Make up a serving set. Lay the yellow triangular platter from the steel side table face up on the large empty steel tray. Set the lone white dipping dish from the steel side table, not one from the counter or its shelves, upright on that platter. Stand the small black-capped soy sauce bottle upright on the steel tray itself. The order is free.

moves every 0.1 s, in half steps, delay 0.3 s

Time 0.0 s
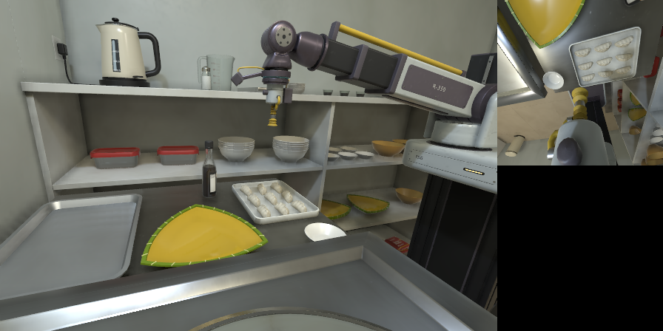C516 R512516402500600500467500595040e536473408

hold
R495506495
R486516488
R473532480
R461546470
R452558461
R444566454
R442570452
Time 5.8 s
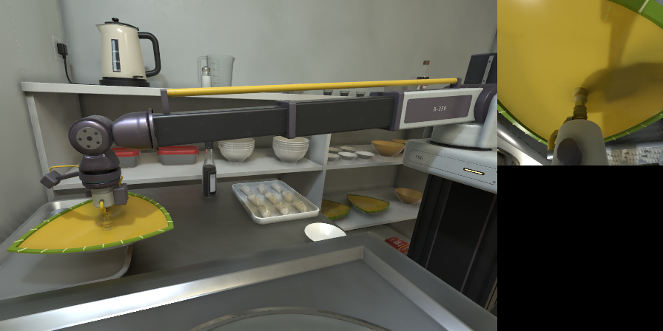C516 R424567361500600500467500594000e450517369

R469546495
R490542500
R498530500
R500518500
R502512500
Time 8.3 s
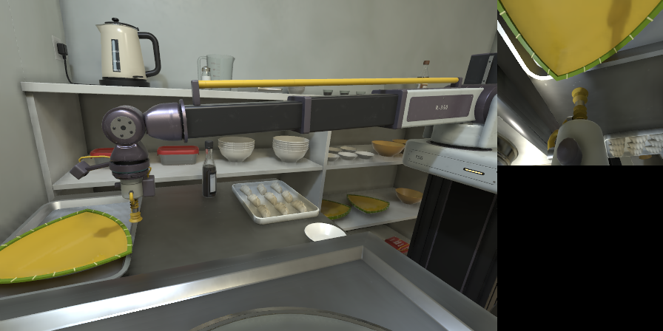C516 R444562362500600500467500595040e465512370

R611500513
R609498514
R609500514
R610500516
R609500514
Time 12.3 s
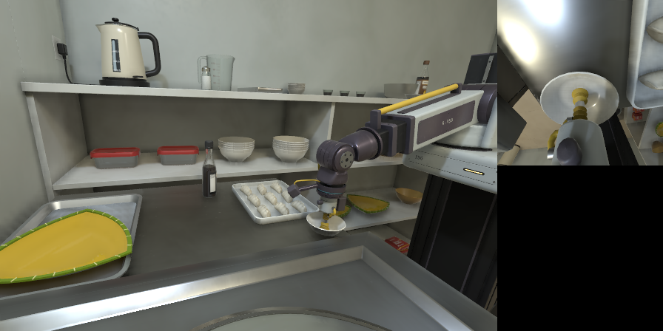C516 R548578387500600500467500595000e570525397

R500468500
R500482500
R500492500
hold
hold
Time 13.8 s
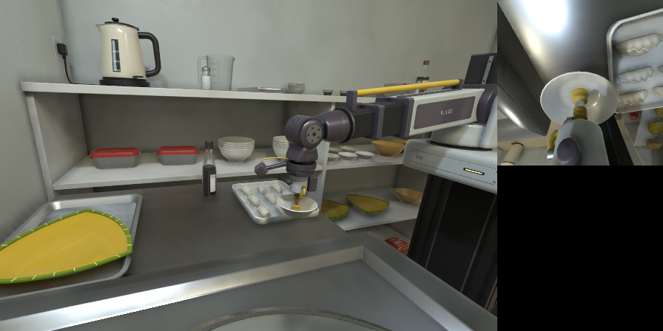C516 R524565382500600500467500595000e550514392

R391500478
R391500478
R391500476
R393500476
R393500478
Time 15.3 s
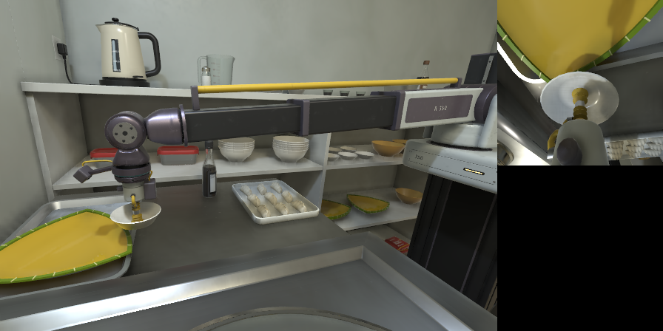C516 R437565364500600500467500595000e464515372

R406522480
R431540488
R461552494
R483548496
R496534499
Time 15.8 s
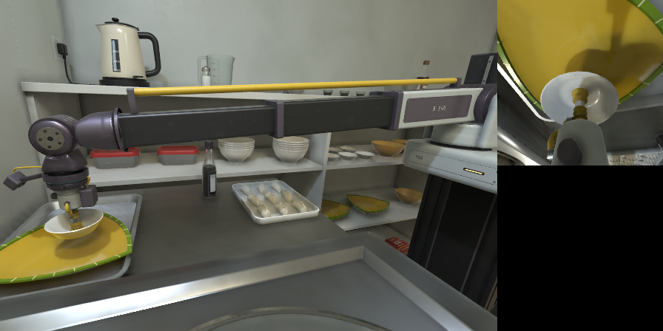C516 R410568358500600500467500595000e436517366

R500522500
R500514500
R500508500
hold
hold
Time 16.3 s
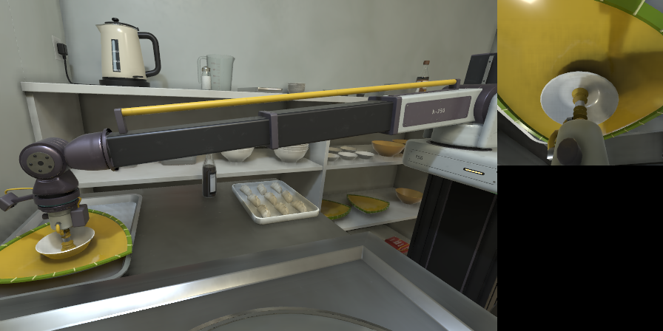C516 R407578357500600500467500595000e431527365

R500502500500500500530
hold
R500496500
R500490500
R502472502
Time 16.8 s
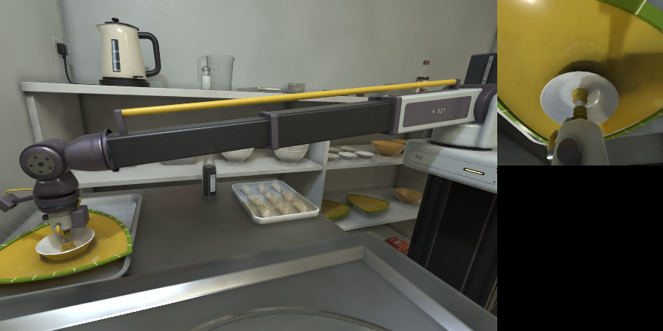C516 R407579357500600500467500595000e431527365

R505454505
R513434516
R523422529
R533418545
R543422558
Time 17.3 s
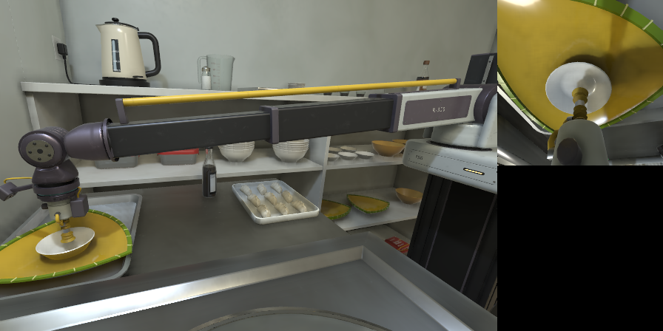C516 R408571358500600500467500595040e431522365

R548432565
R553436571
R553440571
R553440569
R553440571
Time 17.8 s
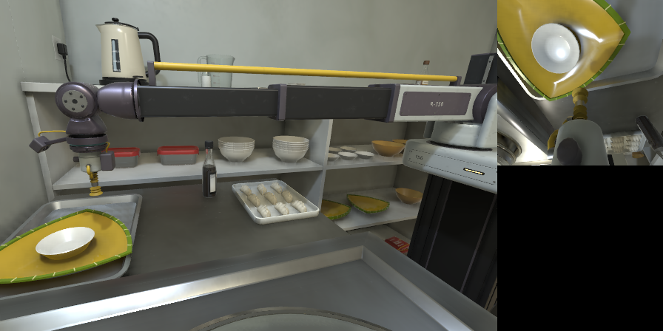C516 R418551372500600500467500595040e441504377

R551440571
R553440571
R554444573
R558450578
R561462582
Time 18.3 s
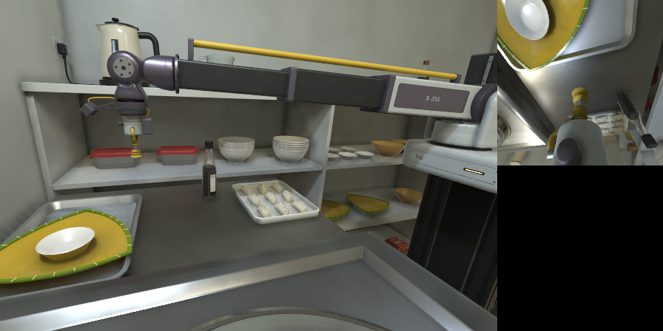C516 R432535391500600500467500595040e456489395

R561474582
R563484583
R564492585
R564500585
R558504578
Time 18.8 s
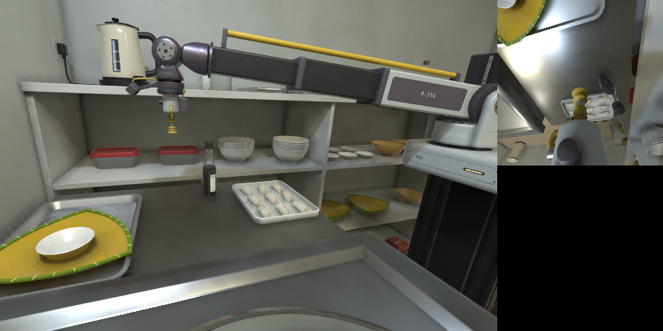C516 R450524415500600500467500595040e475478418

R551504569
R541502554
R528500536
R513500518
R505500507
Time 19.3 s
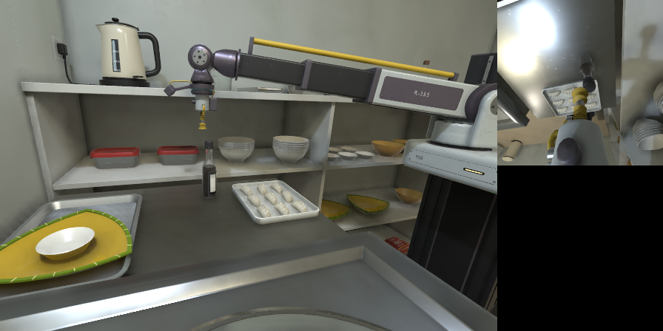C516 R464524433500600500467500595040e488479433

hold
hold
hold
hold
hold
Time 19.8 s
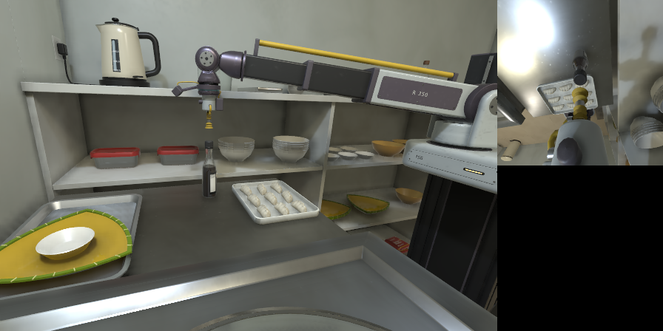C516 R467524437500600500467500595040e492479438

R500520500500500500460
R500540500
R500546500
R500540500
R500530500
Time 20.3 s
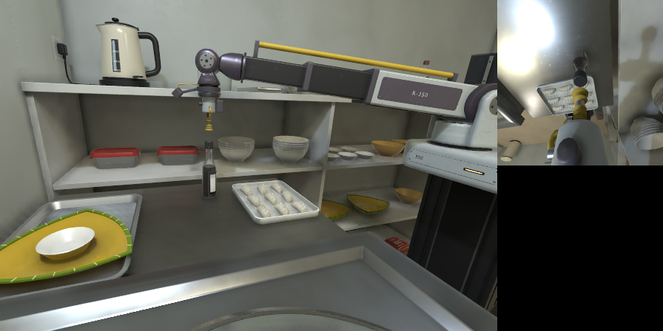C516 R467527437500600500467500595040e492480437

R500520500
R500510500
hold
hold
hold
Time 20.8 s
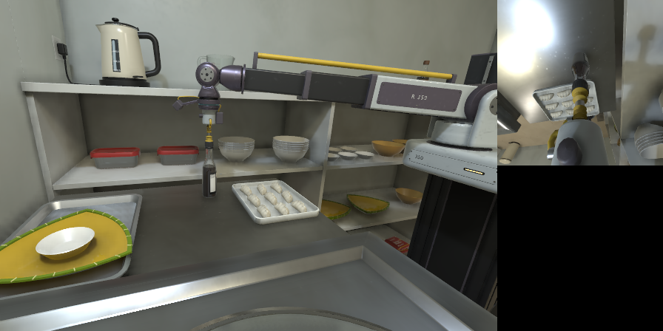C516 R467535437499600500467500595000e492488437

R500502500
R500492500
R500472500
R500454500
R500452500
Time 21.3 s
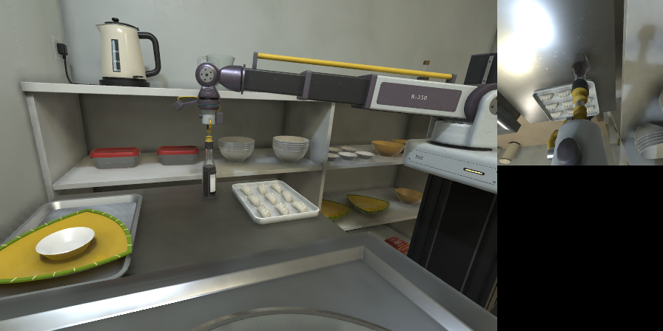C516 R466535437500600500467500595000e492488437

R500460500
R500476500
R500488500
hold
hold
